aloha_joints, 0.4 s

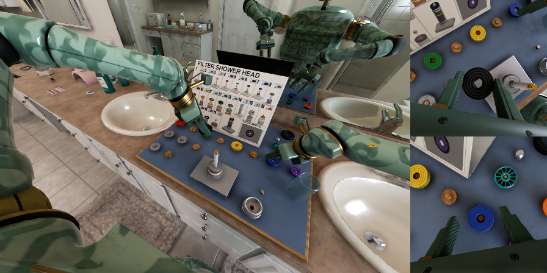R joints 96 34 -101 100 -128 64 18, 565 -82 69, 37 29 -88, 62 -78 0, 64. L joints -42 128 47 121 116 -49 -161, 483 182 179, 28 -38 -88, -79 -61 1, 45. Torso joints 294. Base. Camera 157 34 492, 64 29 -71, 42 -91 0
[-0.727, 2.227, 0.828, 2.103, 2.033, -0.862, -2.817, 0.41, 1.676, 0.588, -1.754, 1.746, -2.232, 1.113, 0.309, 0.58, 0.294, 0.000, 0.000, 0.000]

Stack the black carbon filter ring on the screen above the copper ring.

[-0.699, 2.299, 0.905, 2.247, 2.085, -0.852, -2.845, 0.37, 1.676, 0.587, -1.754, 1.744, -2.232, 1.113, 0.309, 0.58, 0.294, 0.000, 0.000, 0.000]
